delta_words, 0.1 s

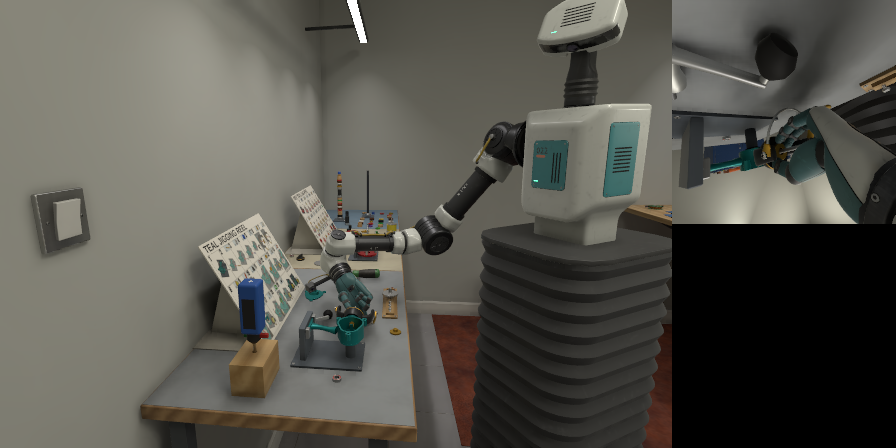R 35 431 912, -1 -4 -100, 61 79 -4, 21, tips 14 28 124, 24 64 125, 6 64 125, -9 40 59, -21 39 53. Base. Camera 1300, 0 21 98, 100 2 0

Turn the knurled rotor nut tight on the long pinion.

R up 1 tipaway 3 tipleft 23 open 3t501498500i500501500m500501500r500500500l500500500 B500500500
